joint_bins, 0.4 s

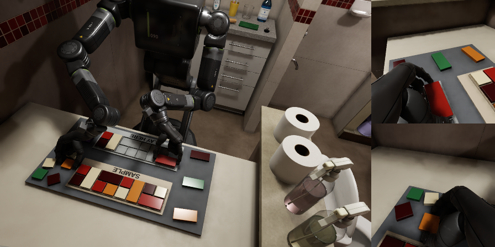R joints 73 13 -88 64 -154 95 -22, 649 -161 827, 57 -1 -82, -2 -100 0, 26, tips 15 18 124, 15 75 125, 6 43 74, -10 40 66, -21 40 60. L joints 30 4 -34 98 -33 -108 119, 535 170 837, 57 0 -82, -1 -100 0, 50, tips 17 -1 125, 15 -88 126, 6 -44 67, -10 -41 59, -22 -41 53. Torso joints 276. Base. Camera 985 270 1515, -69 -8 -72, -23 97 11

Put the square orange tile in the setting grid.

129 127 125 127 130 127 129 70 128 128 128 128 128 128 128 128 128 128 128 128 128 128 128 128 128 128 127 128 129 128 92 128 128 128 128 128 128 128 128 128 128 128 128 128 128 128 128 128 128 128
